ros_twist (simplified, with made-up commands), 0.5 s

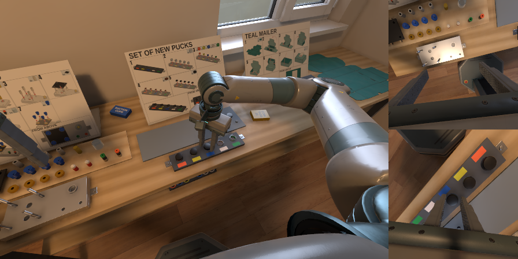R 467 -179 791, -1 0 -100, 76 65 -1, 36. L 389 296 1014, 0 0 -100, 0 -100 0, 128. Camera 129 -22 1314, 62 -19 -76, -29 -96 0

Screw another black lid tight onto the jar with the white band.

right_twist: {linear: {x: 0.007, y: -0.009, z: 0.035}, angular: {x: 0.00, y: 0.00, z: 0.27}}
right_gripper: {position: 0.036}
left_twist: {linear: {x: -0.001, y: -0.001, z: 0.000}, angular: {x: 0.00, y: 0.00, z: 0.00}}
left_gripper: {position: 0.128}
